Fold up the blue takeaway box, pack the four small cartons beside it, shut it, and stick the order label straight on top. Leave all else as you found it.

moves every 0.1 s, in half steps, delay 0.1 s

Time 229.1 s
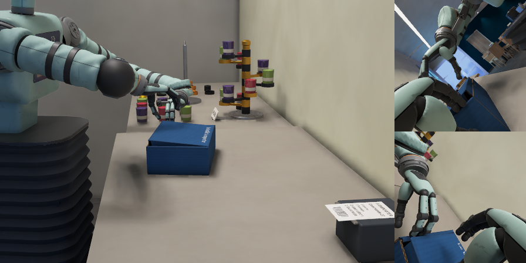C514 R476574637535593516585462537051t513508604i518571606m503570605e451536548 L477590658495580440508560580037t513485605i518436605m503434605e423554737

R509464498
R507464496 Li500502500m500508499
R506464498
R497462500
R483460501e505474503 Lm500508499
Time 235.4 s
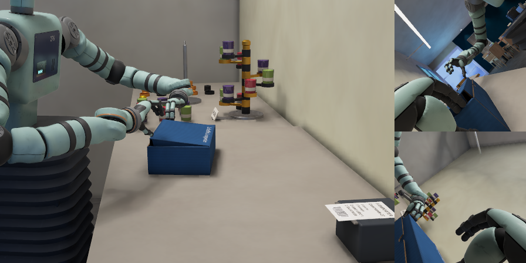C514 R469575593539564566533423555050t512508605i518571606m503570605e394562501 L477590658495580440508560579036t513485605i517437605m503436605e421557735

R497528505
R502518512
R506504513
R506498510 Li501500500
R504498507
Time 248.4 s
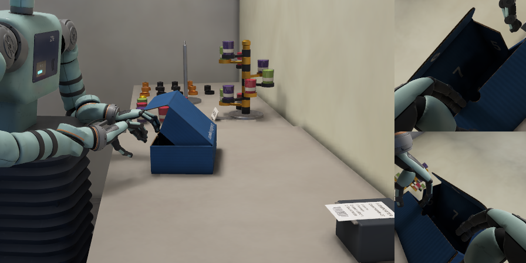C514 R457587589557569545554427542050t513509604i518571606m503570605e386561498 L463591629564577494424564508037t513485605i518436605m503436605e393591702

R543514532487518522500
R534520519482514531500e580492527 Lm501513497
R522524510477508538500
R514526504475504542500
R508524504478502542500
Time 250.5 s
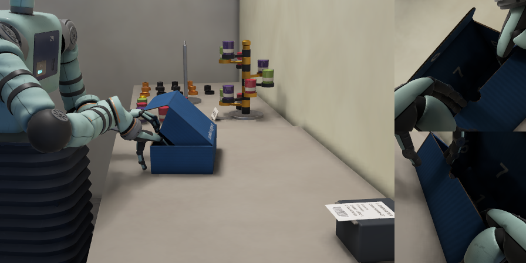C514 R468604598513599506587486547050t513509604i518571606m504570605e421558513 L463591629564577494424564508036t513485605i518437606m503436605e393591702

R510500499
R508500501i500499499
Rm500501501
hold
Li499500499m501512497
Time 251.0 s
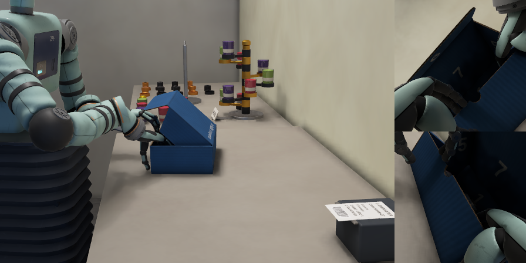C514 R470603598513599506587486547049t513508604i518570605m504570605e422557513 L463591629564577494424564508036t513485605i518437606m503437605e393591702

hold
Rt500499500i500501500m499502500 Lm501512498
Rt500494500i500507500m499509500
R499502498497502500500t500489500i500512501m499516500
R499502498495502497500m500516499e507500505 Lm500511498
R498500501493502498500t500493500m500512499
R498498501492502496500m501503500
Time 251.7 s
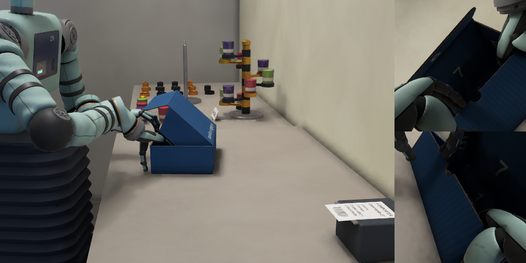C514 R470604598514599504587485546069t512500604i518581606m503583605e423557514 L463591629564577494424564508036t513485605i517437605m504437605e393591702

R497498500492502496500m501497501
R497498500493500498500i500499499m500494501 Lm500511498
R499498498495500497500m500495500
R499498498493502495500
R498500501495502497500
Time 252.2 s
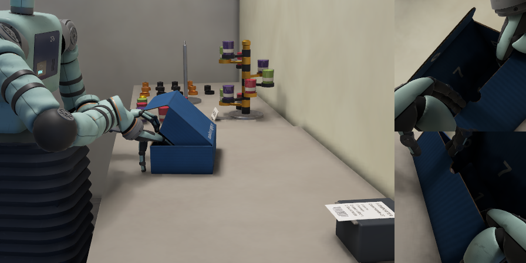C514 R470604597517598498587486546073t512497604i518581605m503583605e424558515 L463591629564577494424564508036t513485605i517437605m503437605e393591702

R498500501496500498500
hold
Ri500500501 Lm500510498
R500498500
hold
R500496500 L500502503
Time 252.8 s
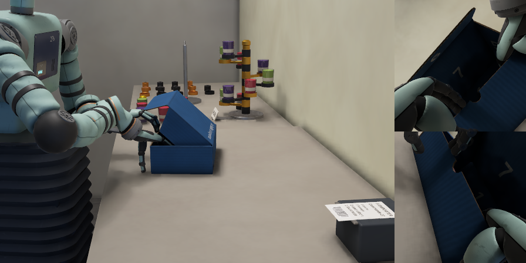C514 R470604597519598495587486546073t512497604i518582605m503582605e424559516 L463591629564577494424564508036t513485605i517437605m503437605e393591702

R500492500 L500496503501502504500
R498484501 L497488513501514504500
R494480502 L493480526501530504500
R491478502 L492478538502544506500m500495501
R491480502 L493484545504554507500m500491502
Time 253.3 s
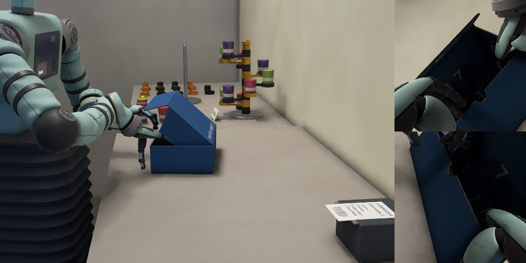C514 R470602597519598495587486546072t512497604i518582606m503582605e424558516 L462588632561578488424562517031t513485605i517437605m503446603e397587711

R491484502 L497488549504560507500
R491488502 L501490551505562509500i501500501m500495501e546336623
R495492507 L505490553505562509500e532332594
R496496514 L508490553504562507500e528336565
R497498531 L513488562502562506500e512364542
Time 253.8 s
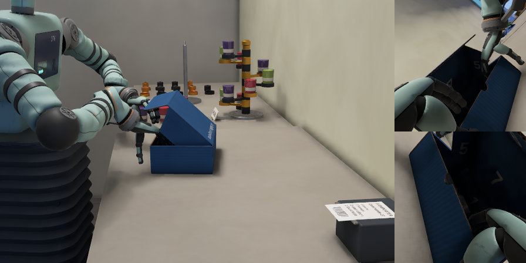C514 R468598598519598495587486546072t512497604i518582606m503582605e425558516 L462586645539583461444555562036t513485605i518436606m503437605e411550745

R500498550497498500500 L519490575504564505500e485420526
R500496560 L530490582505564503500e478482511
R500494565499498498500 L541486583505562503500e497520497
R499496564499498498500 L555484572508554501500e527538482
R500496562499498498500 L572482552511542501500e555546469
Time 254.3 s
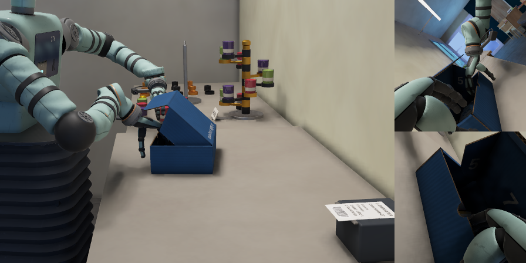C514 R469598613519598493587486548072t512497604i518582606m503582605e431562529 L469583666509586450486551585036t513485605i518437606m503437605e410533750

R500498560499498498500 L590484526517526499500e573544457
R498502554497498497500 L600486505523512496500
R496502545497500497500 L603490486526504497500
R494506534497500497500 L603496474526502494500
R494506518497500497500 L600502460526500494500
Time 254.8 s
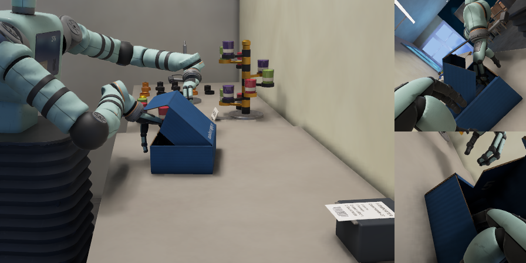C514 R469599627521597491586486549072t512497604i518582606m503582605e434566545 L492580671502593463502537593036t513485605i518437606m503437605e429540739

R496502508 L595510449526500494500
R498500501499500498500 L593514440526500494500
L591516437526502494500
L567522431528502492500
L537530419526500491500
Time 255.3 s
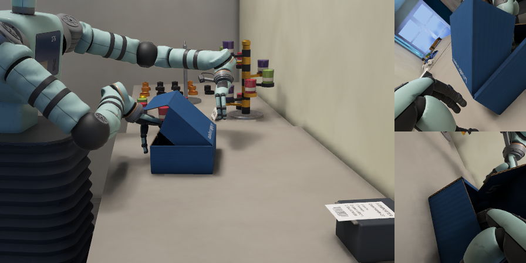C514 R469600630522597489586486549072t512497604i518582606m503582605e434567549 L520584657505599487506513599036t513485605i518437606m503437605e453539715

L508538407526500491500e531496422
L488542398526502494500e524498425
L477538394525502492500
L474534397525502492500
L476522416519502495500
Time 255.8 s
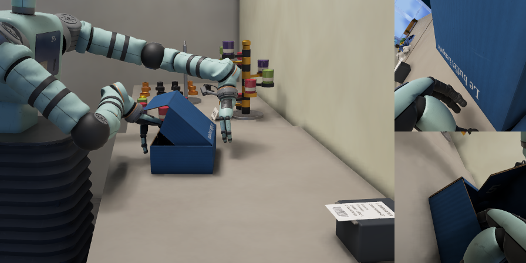C514 R469600630522597489586486549072t512497604i518582606m503582605e434567549 L521596633510599511507488599036t513485605i518437606m503437605e461538694

L480512441513500497500
L486504468
L493500488502500499500
hold
R497498500
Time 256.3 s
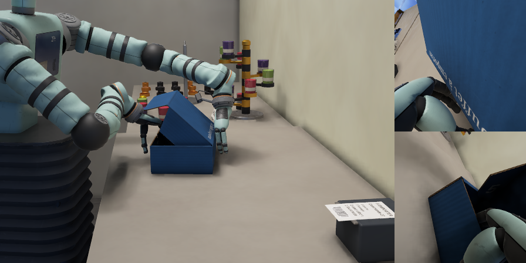C514 R469600630522597489586486549072t512497604i518582606m503582605e434567549 L518599622512597520507479598036t513485605i518437606m503437605e463538683

hold
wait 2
L496494501
hold
hold
R497498500 L496498498
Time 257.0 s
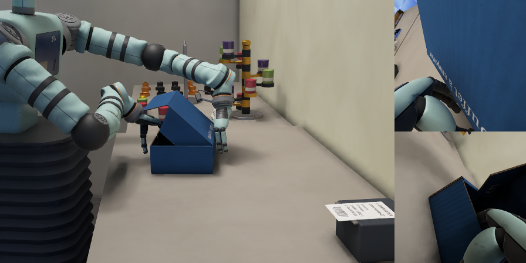C514 R468600630522597489586486549072t512497604i518582606m503582605e434567549 L517599622512597520507480598036t513485605i518437606m503437605e463538684

R497502500 L494498500
R498504501 L492496499
R498504501 L490496501
R502502499
R504500499 L493498501
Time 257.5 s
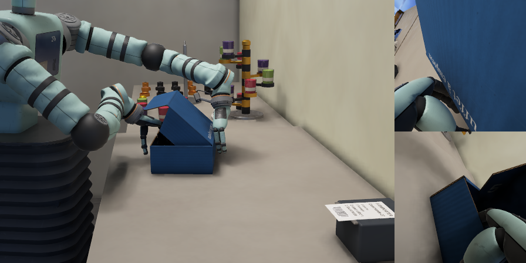C514 R469601630522597489586486549072t512497604i518582606m503582605e434568549 L516599622512597519507480598036t513485605i518437606m503437605e463538685

R507498499
R510496499e512486498 Li499500499
R509496498
R504498499
Li500499500
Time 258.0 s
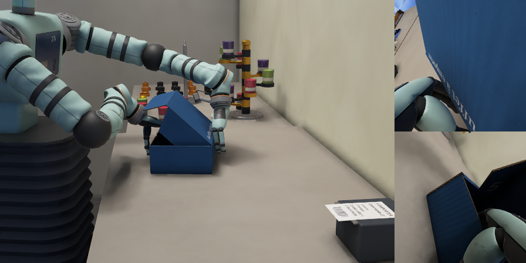C514 R471602630522597489586486549072t512497604i518581606m503582605e436566549 L516599622512597519507480598036t513485605i517437605m503437605e463538685

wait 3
R499498498 Li501500500
R500500500
R502500499
R506498498
R512498498
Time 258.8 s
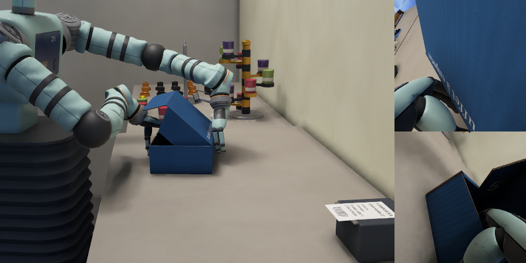C514 R472602630523597489586486549072t512497604i518581606m503582605e436566548 L516599622512597519507480598036t513485605i518436605m503437605e463538685

R510498499 Li500500501
R507498499i500500499
hold
hold
hold
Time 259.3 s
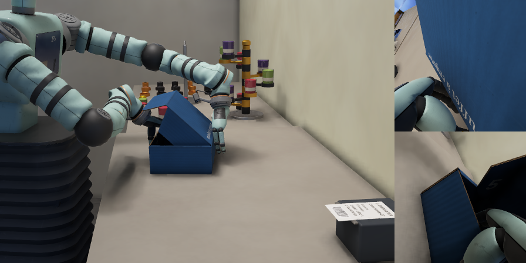C514 R474602630523597489586486549072t512497604i518581605m503582605e436565548 L516599622512597519507480598036t513485605i518436606m503437605e463538685

R497494500t500498500i500503500m500502500
R496488498503500497500t500493499i500507500m500508500 Li500500499
R489482496511502491500i500505500
R482478491520504483500i500504499 Li500500499
R477476488528506474500
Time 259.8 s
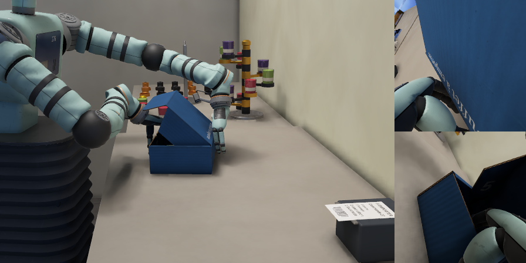C514 R473600629527596494586479547081t512491604i518588605m503588605e435565547 L516599622512597519507480598036t513485605i518436605m503437605e463538685

R472474485534506466500e464522454
R469470484536506465500i500501500e463520456
R463466484533504467500
R450464484523504481500
R437464485515506496500 Li500500501
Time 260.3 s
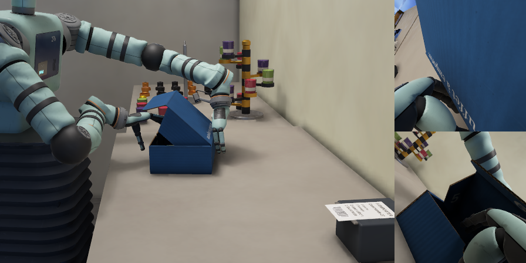C514 R466592626552583519577444532081t512490603i518589604m503589605e426572536 L516599622512597519507480598036t513485605i518436605m503437605e463538685

R432456487507506505500e463528500
R434446493503506510500e467530517
R446432504500506513500e470538548
R462416514499508514500e473542583
R487406519499508514500e483534611
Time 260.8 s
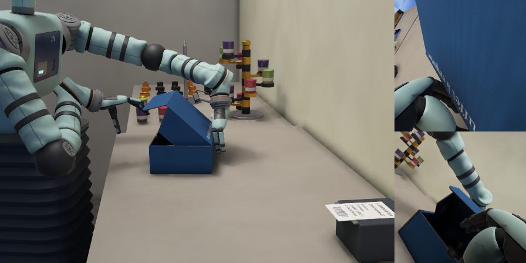C514 R450579624548585521581448525081t512490603i518589604m503589605e415581539 L516599622512597520507480598036t513485605i518436606m503437605e463538685

R517408520500508513500e497518620
R549428519500508513500e517496601
R575452515501508510500e536478564 Li500500499
R583484509501506507500e546472511
R577508501e547472471
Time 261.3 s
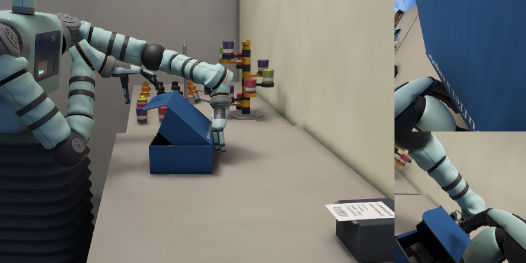C514 R461559629537591518590460518081t512490603i518589604m503589605e416583566 L516599622512597519507480598036t513485605i518437605m503437605e463538685

R554514496e533478462
R530512496e520486468
R513506497
hold
hold
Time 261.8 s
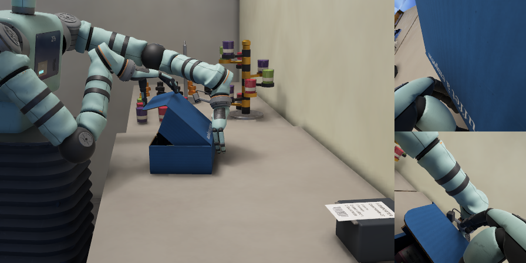C514 R471562628537591517590460517081t512490603i518589604m503589605e423579561 L516599622512597519507480598036t513485605i518437605m503437605e463538685

Li500500501
R499500498501500502500
R502502499502500509500e509494498
R504504499501500517500e519486497
R509512498501500523500e522482495
R509518498501500523500e521482488
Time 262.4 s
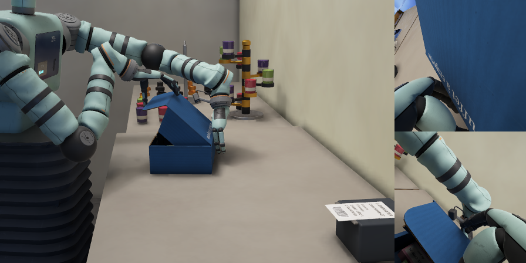C514 R472563628531593518593466517081t512490603i518589604m503589605e424578560 L516599622512597520507479598036t513485605i518436606m503437605e463538685

R502522499501500510500e518484472
R496524498499500493500e509492461 L496496498
R493528498499500483500e499498462 Li500500499
R496528498499500480500m500499501
R500526500498500478500i499497501
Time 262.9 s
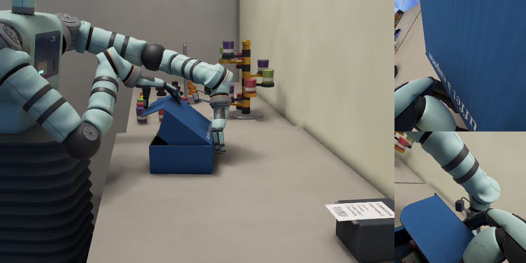C514 R473569628526595518594471517081t513487603i518591604m503591605e427575554 L516599622512597520507480598036t513485605i518436606m503437605e463538685

R504526499496500477500t499504501
R510522499499500477500m500498501
R516518497499498480500t499505502i500496502m500497501
R523516496498498486500t499505502
R526514497499500493500e514482486
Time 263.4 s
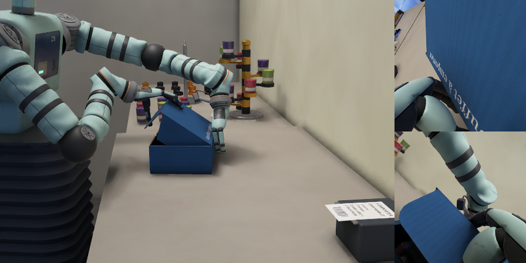C514 R475575628546587517586452517081t513487602i517591603m503591605e427574546 L516599622512597519507480598036t513485605i518437605m503437605e463538685

R524510498500500500500t498506502i500496501m500498500 Li500499501
R520506499501500510500t498507502
R512498498501500520500m500501499
R502490499502500530500t498508502
R497486500502498537500t498507502e512494521
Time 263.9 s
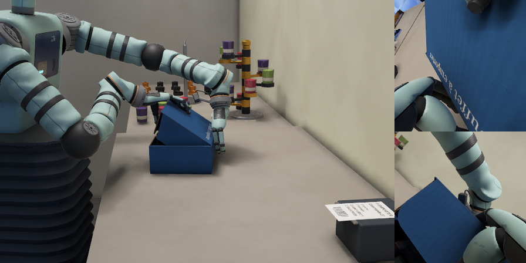C514 R481578628544588517587454517081t513488603i518588605m503588606e429571545 L516599622512597519507480598036t513485605i518436606m503437605e463538685

R497484500502498540500e515492524 Li500501500
R498486501503500534500i500499500e512492524
R498490501501500523500i500501500
R497494500501500510500 Li500500499
R497496500500500503500t500503500i501502499
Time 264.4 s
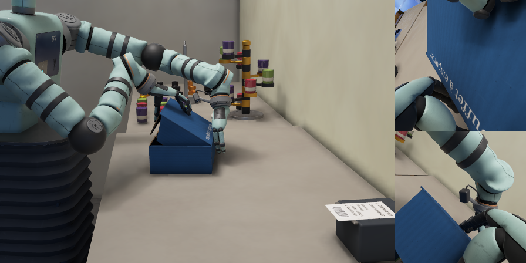C514 R480576628515597519597482516081t512491604i517586605m503590605e432570551 L516599622512597519507480598036t513485605i518437606m503437605e463538685

Rt500502500
hold
Rt500501500i500502499
hold
Ri500503499
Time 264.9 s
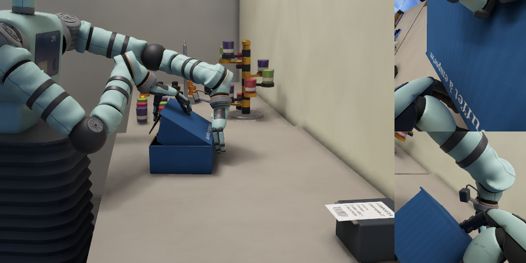C514 R480576628514597519597483516081t513490603i518587605m503590605e432570551 L516599622512597519507480598036t513485605i517437605m503437605e463538685

hold
Ri501503499 Li501500501
Rt500503500i500502499
Ri500501500
Rt500503500
Rt500504501i500501500
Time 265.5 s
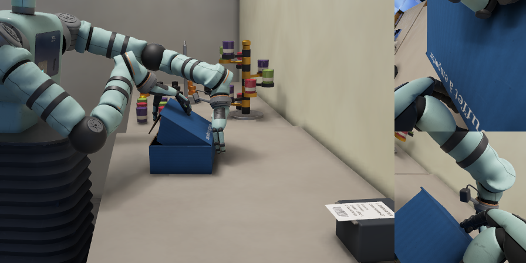C514 R479576628514597519597483516081t513491603i518589604m503590605e432570551 L516599622512597519507480598036t513485605i518436606m503437605e463538685

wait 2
Li499500500
Rt501510503 Li499500499
Rt502520502
Li500499499
hold
Ri500499500
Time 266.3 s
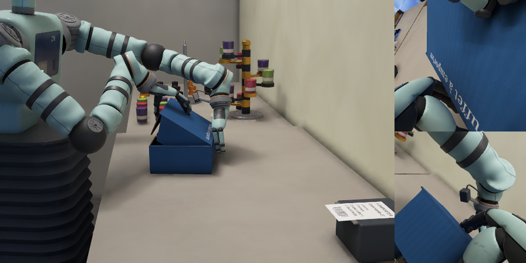C514 R479576628514597519597483516076t514501605i518589604m503590605e432570551 L516599622512597519507480598036t513485605i517437605m503437605e463538685

Rt500506500
Li500500501
Rt499505500
Rt499505500i500501500 Li501500501
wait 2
Rt501515500
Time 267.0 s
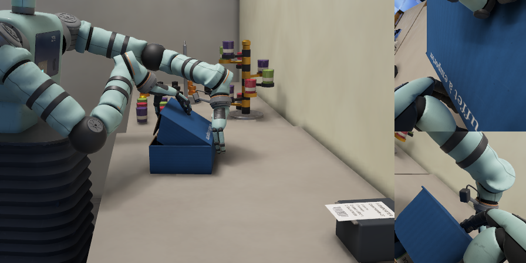C514 R480576628514597519597483516073t514504605i518589604m503590605e432570551 L516599622512597519507480598036t513485605i518436606m503437605e463538685

Rt502519500 Li500501500
hold
Rt501513500i500498501m500498501 Li500501499
Rt500508500i500496502m500496501 L496498501500502500500
Rt499506500
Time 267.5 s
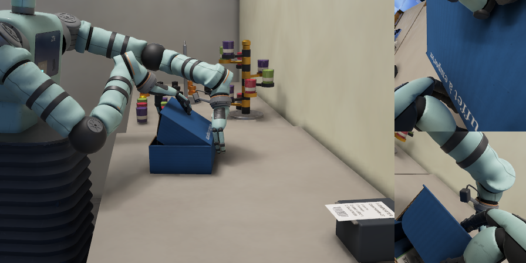C514 R479576628514597519597483516065t515513606i518590604m504591605e432570551 L516599622512597520507479598036t513485605i518437605m503437605e463538685

Rt499506499i500497501m500497500
L497496500502500499500i500499500
hold
hold
R497502500500500497500
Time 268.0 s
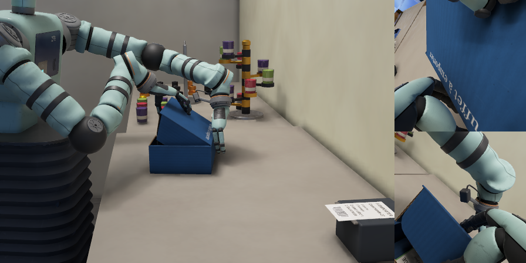C514 R480575628514597519597483516064t514512606i518589604m504590605e432570551 L516599622512597520507479597036t513485605i518437605m503437605e463538685

R494508500499500493500 Li500500501
R490516501498500486500
R487522500497500481500 Li500500501
R487522500498500486500
R490522501499500490500
